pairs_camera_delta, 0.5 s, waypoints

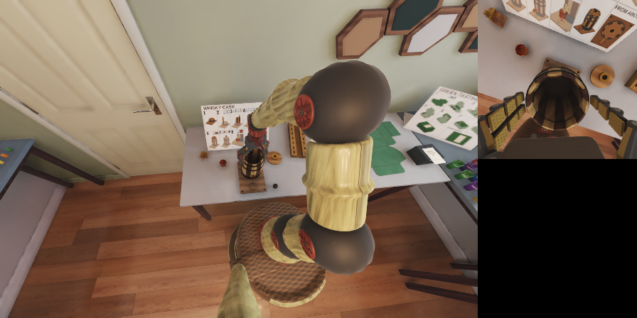R 76 -12 867, 0 50 87, 88 -41 24, 132. Base. Camera 942, 0 -50 -87

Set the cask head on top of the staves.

position x=+6 y=-26 z=-41 rotation rx=+0.1 ry=+0.1 rz=-0.1 grip=-40 | base forward=+0 left=+0 turn_left=+0.0
